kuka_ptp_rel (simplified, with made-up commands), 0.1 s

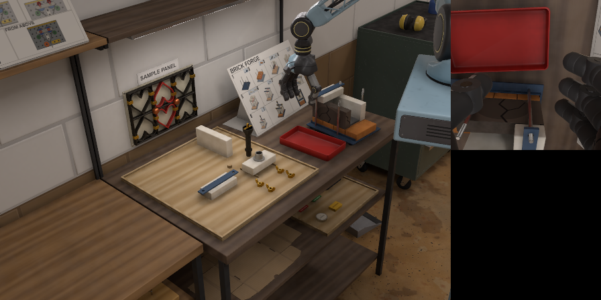R joints 74 75 51 92 -72 52 29, 601 -459 192, 1 0 -100, 92 -39 0, 75, tips 0 -50 176, 30 48 178, 0 48 178, -30 48 178. Torso joints 856. Base. Camera 59 1307 1052, 38 -77 -51, -91 -42 -5

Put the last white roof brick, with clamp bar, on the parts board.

PTP_REL {A1 1.29, A2 0.32, A3 0.30, A4 -1.53, A5 0.26, A6 0.70, A7 -2.12}
GRIP(75.5)
